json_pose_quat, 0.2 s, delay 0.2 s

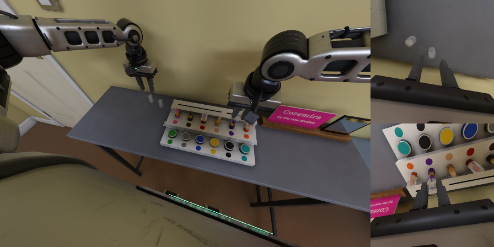R 403 -67 128, 18 2 -98, -8 100 0, 19. L 477 319 83, 0 0 -100, -7 100 0, 35. Base. Head 18 55. Camera 109 22 443, 54 18 -82, 31 -95 0
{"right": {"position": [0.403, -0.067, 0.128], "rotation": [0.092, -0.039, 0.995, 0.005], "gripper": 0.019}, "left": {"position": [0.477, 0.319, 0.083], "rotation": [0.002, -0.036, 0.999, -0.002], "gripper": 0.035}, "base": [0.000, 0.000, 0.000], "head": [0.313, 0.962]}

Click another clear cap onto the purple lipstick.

{"right": {"position": [0.403, -0.067, 0.111], "gripper": 0.009}, "left": {"position": [0.478, 0.318, 0.054]}, "head": [0.310, 0.959]}
